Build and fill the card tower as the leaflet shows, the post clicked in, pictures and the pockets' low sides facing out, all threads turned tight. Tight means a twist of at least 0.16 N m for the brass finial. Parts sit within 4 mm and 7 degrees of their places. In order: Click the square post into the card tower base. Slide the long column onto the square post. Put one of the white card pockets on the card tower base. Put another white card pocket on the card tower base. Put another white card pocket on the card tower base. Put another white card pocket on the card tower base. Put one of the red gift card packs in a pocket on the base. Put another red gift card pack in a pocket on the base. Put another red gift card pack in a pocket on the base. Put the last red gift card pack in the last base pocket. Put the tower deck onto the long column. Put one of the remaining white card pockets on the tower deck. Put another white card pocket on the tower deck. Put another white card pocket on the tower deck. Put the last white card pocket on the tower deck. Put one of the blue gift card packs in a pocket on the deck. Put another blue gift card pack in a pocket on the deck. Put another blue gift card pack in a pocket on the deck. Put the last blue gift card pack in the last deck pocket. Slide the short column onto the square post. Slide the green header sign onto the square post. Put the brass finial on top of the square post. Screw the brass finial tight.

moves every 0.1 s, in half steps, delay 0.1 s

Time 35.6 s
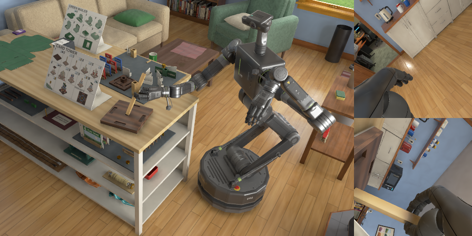C536 R463752641404508528471477407015t515531624i523561625m506561625r490543556l478542551e557770714 L608719557500600500567500574096t515512623i521394624m504394625r487393622l472396602e685715551

R476494491509502480500
R476496491509502480500
R476498491509502480500
R476500489507502481500
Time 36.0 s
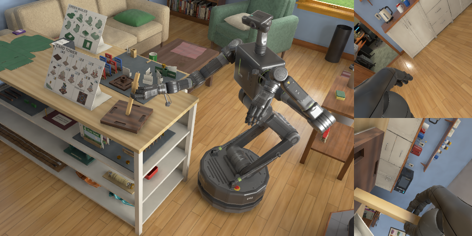C536 R458750639407519531466487407015t515531624i523561625m506561625r490543556l478542551e552763710 L608719557500600500567500574096t515512623i521394624m504394625r487393622l472396602e685715551

R477502492507500481500
R481502493506500483500
R486504496
R490506498502500496500
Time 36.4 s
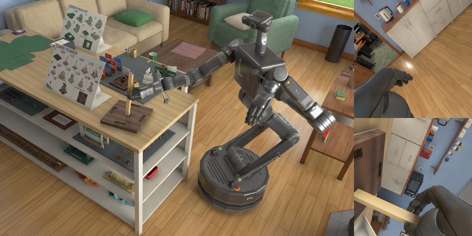C536 R454751637410529533464496407015t515531624i523561625m506561625r490543556l478542551e549755705 L608719557500600500567500574096t515512623i521394624m504394625r487393622l472396602e685715551

R489508499t500512497m500496499
R490504498
R494504499
R498502499
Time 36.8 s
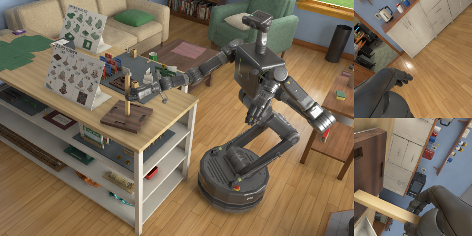C536 R452752636411530533464498407016t515531624i523561625m506562625r490543556l478542551e548753703 L608719557500600500567500574096t515512623i521394624m504394625r487393622l472396602e685715551

hold
hold
hold
R501504503t501522492i499489496m500490496r500500501
R501508503t503534485i497483493m499485493l500500501
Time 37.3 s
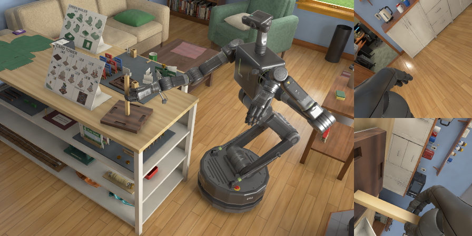C536 R452752636411530533464498407016t515531624i523561625m506562625r490543556l478542551e548753703 L608719557500600500567500574096t515512623i521394624m504394625r487393622l472396602e685715551

R501510503t504537482i497481492m499483491
R499510502i497480492m499482491r500500499l501500500
R499508502l500500499
R499508502
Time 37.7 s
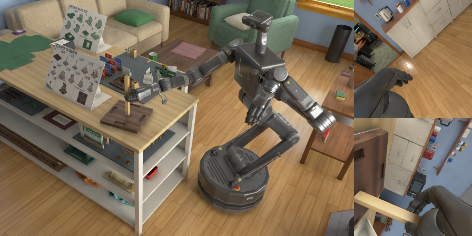C536 R452753636411530533464498407014t514532624i524561625m506561625r490543557l478542552e549754703 L608719557500600500567500574096t515512623i521394624m504394625r487393622l472396602e685715551

hold
R501504503
R501506503e495498506
R501512503e493496510
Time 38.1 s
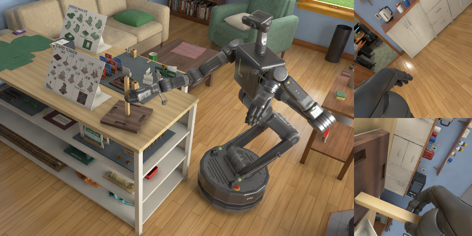C536 R451754636411530533465497407014t515532624i525560625m507561625r490543556l478542551e549754703 L608719557500600500567500574096t515512623i521394624m504394625r487393622l472396602e685715551

R500514504e493496510
R498518504e496496509
R498522504
R497526505t506536483
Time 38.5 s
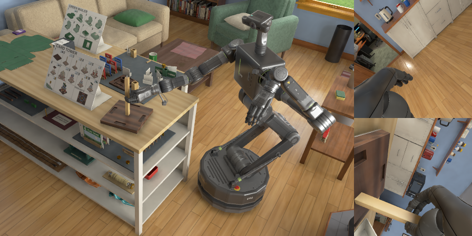C536 R452754636410529533465497406013t514532624i525560625m507561625r490543556l478542551e548753705 L608719557500600500567500574096t515512623i521394624m504394625r487393622l472396602e685715551

R499528506
R501530503t508537482m499483492
R501534503
R501536503
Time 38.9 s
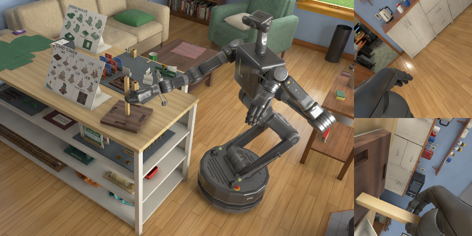C536 R452755636410529533465496406013t513532624i525560625m506561625r490543556l478542551e548753705 L608719558500600500567500574096t515512623i521394624m504394625r487393622l472396602e685715551

R499536502
hold
Rt510537482i495482492m498483491
hold
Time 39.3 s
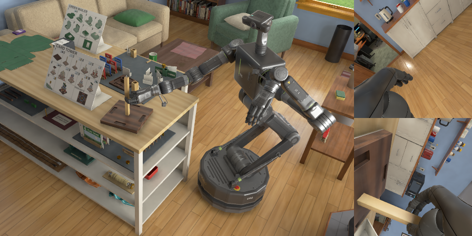C536 R452756636410528533465496407013t509532624i525560625m507561625r490543556l478542551e548754705 L609719558500600500567500574096t515512623i521394624m504394625r487393622l472396602e685715551

hold
R498520504
R498512504t509529489i499486495m500487494
R498504504t503510497i500495498m500495498
